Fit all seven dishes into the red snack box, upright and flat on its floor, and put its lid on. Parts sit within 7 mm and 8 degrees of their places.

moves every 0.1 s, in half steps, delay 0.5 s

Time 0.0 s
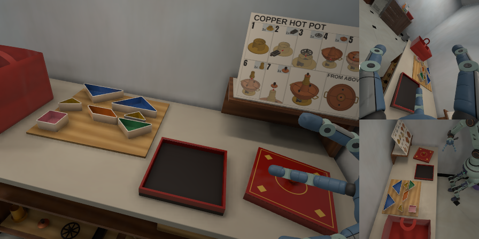C533 R542553303405508530525463590142t500418647i571541647m429541647e555480257

hold
B500501500
B502503499
B503505498
B505508497
B507511497
B508514496
B509516495
B511519494
B513521493
B514523492
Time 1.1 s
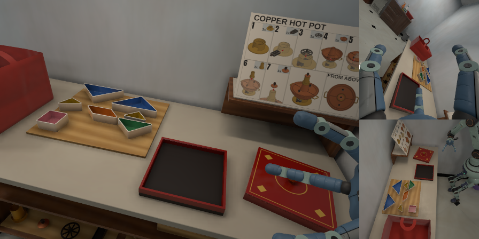C533 R541553304405508530525463589142t500418647i571541647m429541647e553480258

B515525492
B517528491
B518529491
B519531490
B520533489
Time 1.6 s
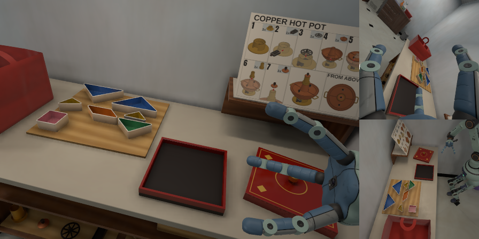C533 R533553309406508532527463589142t500418647i571541647m429541647e544480263

B521534489
B521535489
B522537488
B523537488
B524538488
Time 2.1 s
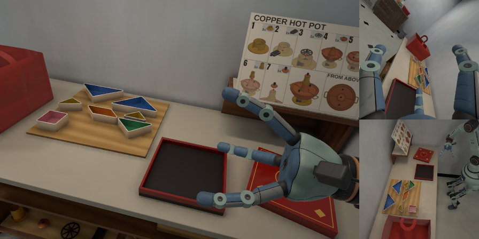C533 R520553317407508535530463588142t500418647i571541647m429541647e530480271

B524539487
B524540487
B524540487
B524540487
B524539487
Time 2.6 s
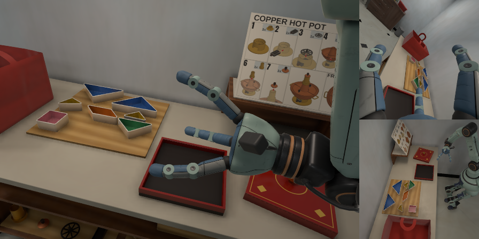C533 R504553328408508539534463587142t500418647i571541647m429541647e512480281

B524539488
B523539488
B523538488
B523537488
B522536488
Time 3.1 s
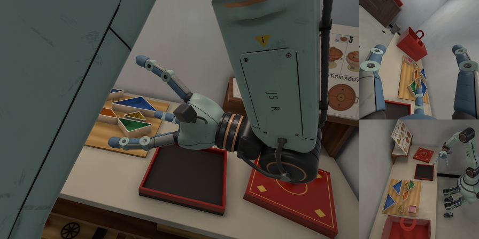C533 R486553341410508544538463585142t500418647i571541647m429541647e492480294

B521535488
B520534489
B519532490
B518530490
B518528491
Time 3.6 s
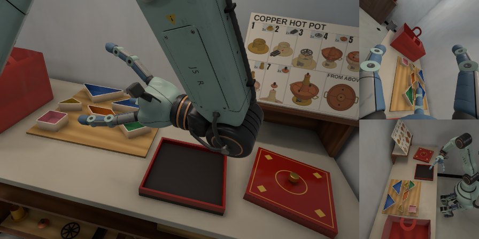C533 R470553354413508548542463583142t500418647i571541647m429541647e474480307

B516527491
B514524492
B513522493
B512520494
B511517495
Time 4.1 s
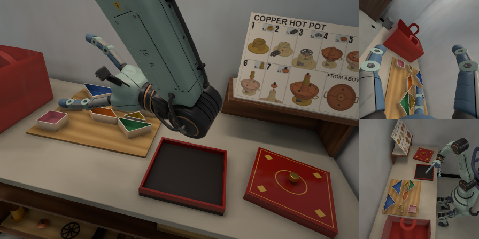C533 R457553366415508551546463581142t500418647i571541647m429541647e458480319

B509515495
B507512496
B505509497
B504507498
B503504498
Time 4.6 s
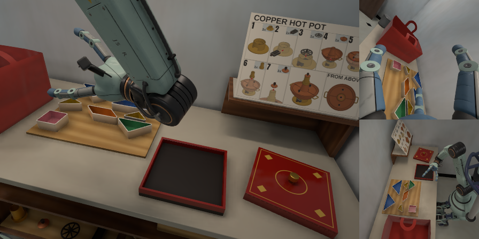C533 R448553375416508554548463580142t500418647i571541647m429541647e448480328

hold
hold
hold
hold
hold
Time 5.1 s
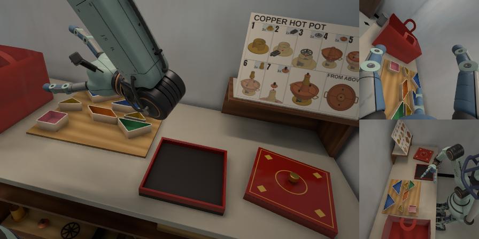C533 R443553380417508555549463579142t500418647i571541647m429541647e443480332

hold
Rt500501500i499500500m501500500
R498502501500498500500t500512500i490494500m510494500
R495506504499496498500
R487514512494488495500t500511499i491495499m509495499
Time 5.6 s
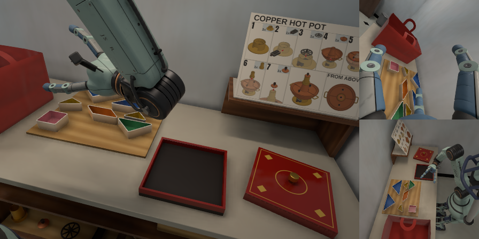C533 R443553380417508555549463579142t500418647i571541647m429541647e443480333

R476524522489478491500t500507499i491495499m509495499
R466538535485466486500t500506500i490495500m510495500
R456550544482456481500t500505500i490494500m510494500
R449558549481452474500t500505500i489494500m511494500
R445562550482450468500t500507500i490494500m510494500
R444560553486450463500t500508500i490494500m510494500
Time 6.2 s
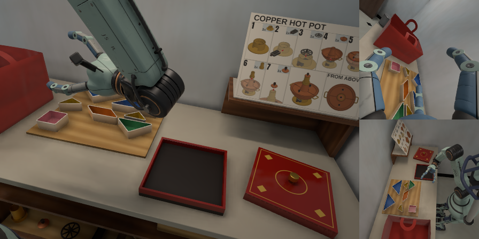C533 R442555381415510551545464582123t500430647i561535647m440535647e443481334

R447558553489454461500t500509500i490494500m510494500
R453556554493458460500t500509500i490494500m510494500
R455552554497462462500t500509500i490494500m510494500
R455548557502464462500t500510500i490494500m510494500
R456546562506466461500t500512500i490494500m511494500
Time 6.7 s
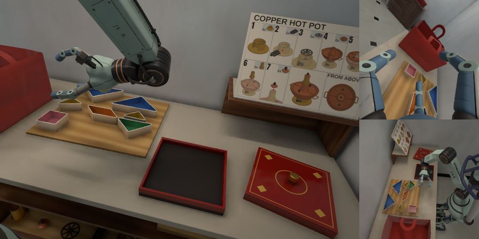C533 R429569391406534511502474597095t500439646i546527647m454527647e440486347

R457540563511470460500t500512500i489494500m511494500
R460536564512474462500t500512500i496497500m505497500
R460532568516476464500t500512500i495497500m505497500
R460532571520478466500t500512500i497498500
R458534572523478466500t500507498i488493496m511493496
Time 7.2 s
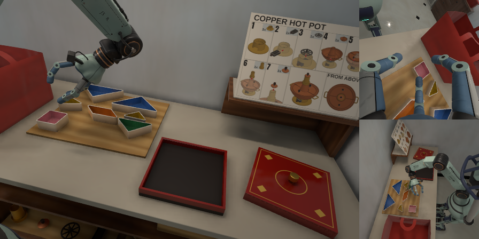C533 R417585406428564474456487589063t500454647i531518647m469518647e430491361

R460534574525480467500t500504500i498499500m501499500
R458536575528484470500t500508497i489494495m510494495
R460536574527486473500t500517493i482490489m518490489
R465536567527488476500t500499501i504502501m496502501
R469534559526490481500i510506505m490506505
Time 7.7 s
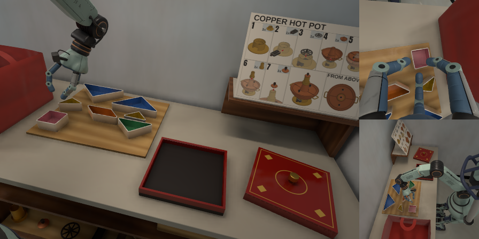C533 R406596424462587469432497574035t500473647i522512647m479512647e417496370

R476530545521492488500
R485528533516494491500
R491522519510496493500
R496516508
R500510503
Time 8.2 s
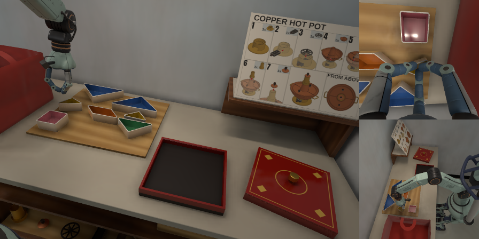C533 R396606445492599488421501561003t500487642i507504640m493504640e405502376

R501506502
hold
hold
hold
R503506500t500505500i496498500m505497500
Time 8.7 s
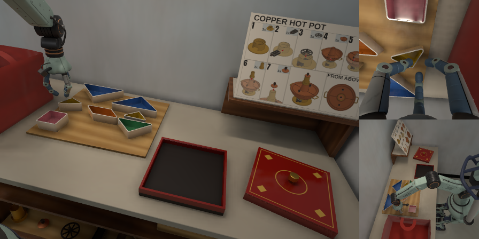C533 R392612453500600500418500557030t500477647i519511647m480511647e401505379

R505514504503500500500
R506522508t500501500i499499500m501499500
R507528510t500507497i490494495m509495495
R506530508t500502500i499499500m501500500
R502530503
R500524500503502500500
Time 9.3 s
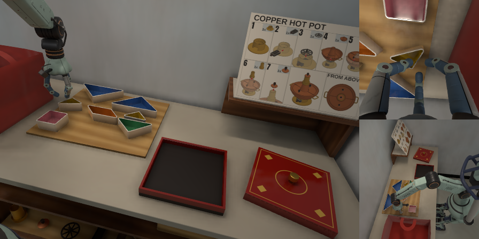C533 R392614453500600500418500557029t500477647i519511647m481511647e401506379

R500516500
R500508500500500500500
hold
hold
hold
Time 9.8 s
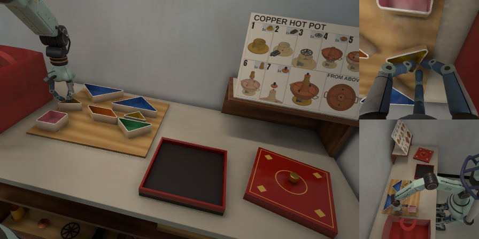C533 R394621455500600501418499557017t500483646i514508646m486508646e401510382

Rt500505500i495497500m504497500
hold
Rt500505500m505497500
Rt500505500i495497500m505497500
Rt500505500i495497500m505497500
Rt500501500i495497500m505497500
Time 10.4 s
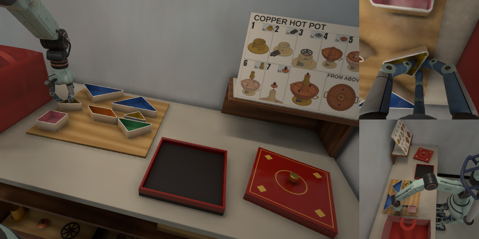C533 R394623455500600501418499558019t500483647i515509647m485509647e401511382

Ri500500499m506496499
Rt500514492i485491489m516491489
Rt500526484i472483476m527483476
Rt500533475i464479462m535479461
Rt500531477i465479464m534479463
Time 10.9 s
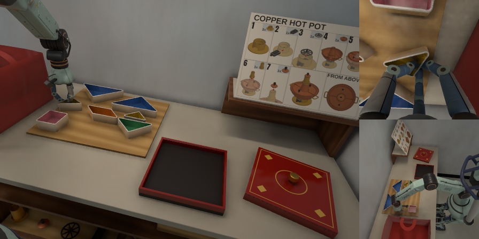C533 R394623455500600501418499558005t500489648i509505648m491505648e401511382

Rt500531477
hold
hold
hold
hold
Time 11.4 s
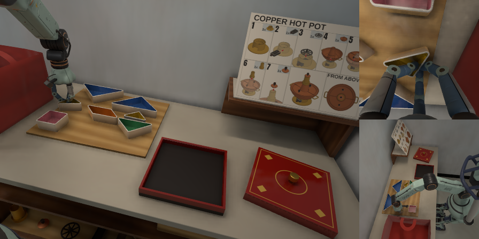C533 R393623455500600501418499558000t500491646i505504645m495504646e401511382

R500490500
R500478500
R500464500
R502452499
R505446496500504500500
R513450491500510500500
R535460480500526500500
R560472467498546501500
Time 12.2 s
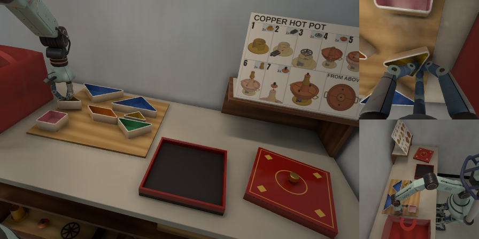C533 R394620455500600501418499558000t500492646i505504645m496504646e401510382

R585486451498566501500
R604496439499580498500
R614500432497588500500
R616500431498590501500
R617500433500590500500
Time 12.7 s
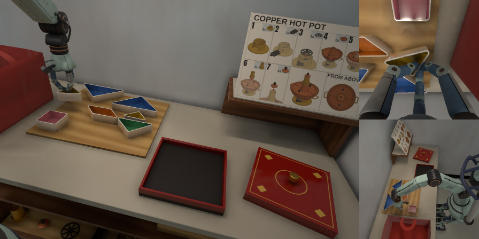C533 R399608452500600502428498569000t500492646i505504645m495504646e403502376

R617498433499590498500
R617498433497590500500
R615500434497590500500
R617500433499590498500
R617500433500590500500
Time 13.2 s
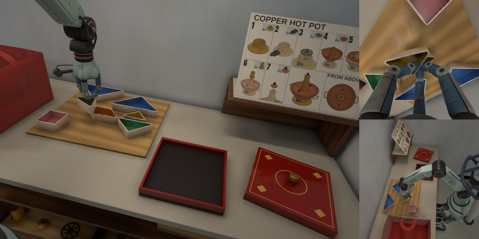C533 R428607435499600502497498600000t500492646i505504645m495504646e415492366

R617500433498590501500
R617500433497590500500
R615500434499590498500
R617502433499592498500
R617504433499590498500
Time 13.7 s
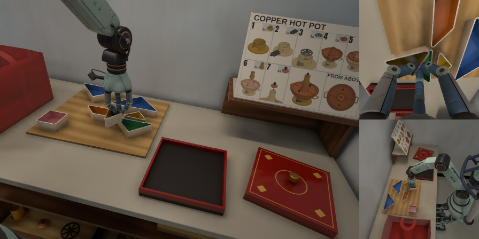C533 R460607417500600502573499568000t500492646i505504645m495504646e427488358

R617506433497590500500
R615508434500588500500
R609510439500584500500
R591512449499572498500
R571512458499556498500
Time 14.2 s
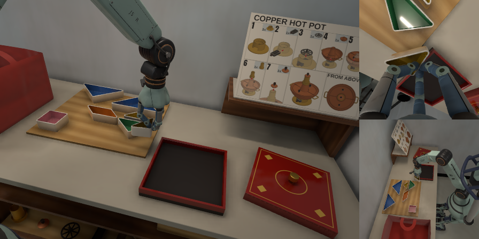C533 R492607398500600501599500489000t500492646i505504645m495504646e440489352

R544510476499534498500
R522506489499516498500
R505504496
R500502500
hold
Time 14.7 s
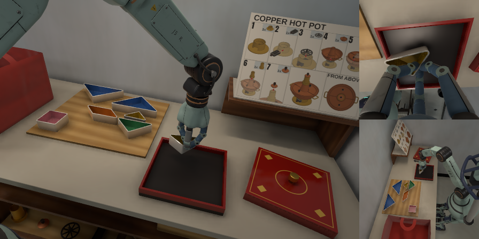C533 R521610382500600501565501424000t500492646i505504645m495504646e456496347

R500500500
hold
hold
R500500497
R501502492501502502500
R502504489
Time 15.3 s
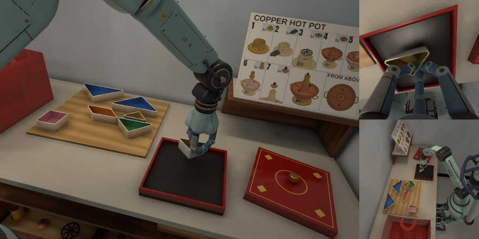C533 R525611379501600500555500417000t500492646i505504645m495504646e460499347

R500506490503502500500
R501508494
R500510497
R500510500
R500508500
R500516500
R500524500
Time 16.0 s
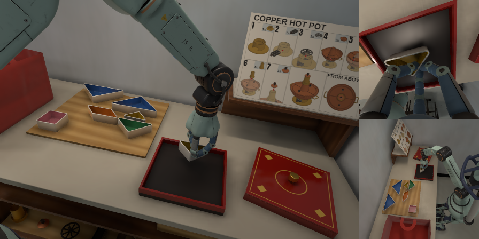C533 R525612377500600502554502416000t500492646i505504645m495504646e461499346

R501528502
R501524502
R500516500
R500512500
hold
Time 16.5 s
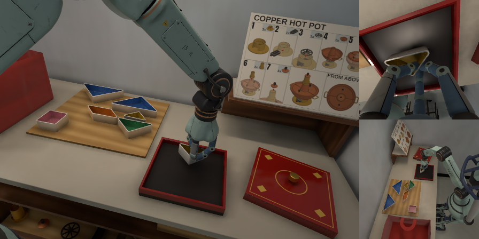C533 R525616377500600502554502416000t500492646i505504645m495504646e462500346

hold
hold
Rt500524484i473483476m527483475
R500498497t500509495i490494493m511494493
Rt500499500i501500500m499500500
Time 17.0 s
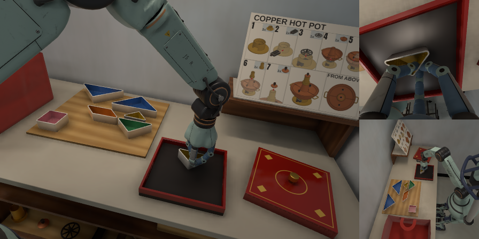C533 R525621377500600502554502416000t500492646i505504645m495504646e464503347

R502498499t500497500i503501500m498501500
R498492501t500496500i504502500m496502500
R498482501t500486500i511506501m488506500
R497470502t500486500i511506501m488506500
R494460505t500492500i510504501
R479458515t500499500
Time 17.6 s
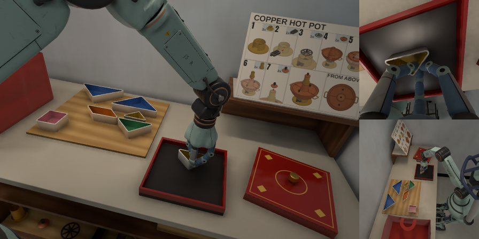C533 R525621377500600502554502416000t500490646i506505645m494505646e464503347

R459462529
R435476547498498501500m499500500
R416490561m499500500
R404502569500498500500
R397510572499498498500
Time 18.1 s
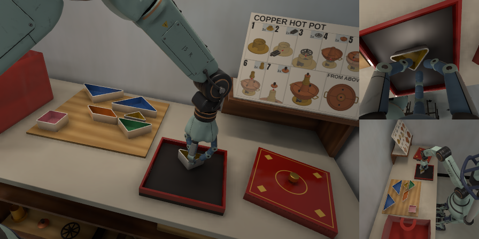C533 R525615378500600502554502416027t500475647i517511646m483511646e461500346

R395516573
R397518572500498500500
R406518568
R416518558501498502500
R438516545
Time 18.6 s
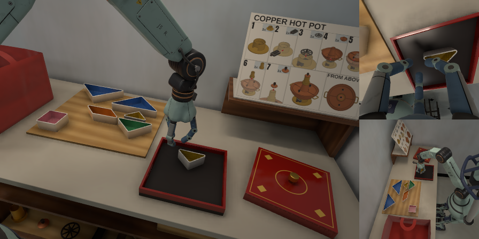C533 R506609391500600502555501417030t500477647i520511647m480511646e450493350

R463512527
R482508513
R494504505
R498502501
hold
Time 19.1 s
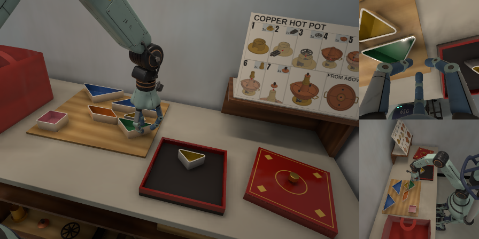C533 R480614410501600501557500418030t500477647i520511647m480512646e438493358

hold
R500506497t500505500i495498500m504498500
R500514493498498501500
R500522493t500505500i495498500m504498500
R499526496t500505500i495497500m504498500
R499522498t500505500i496497500m504498500
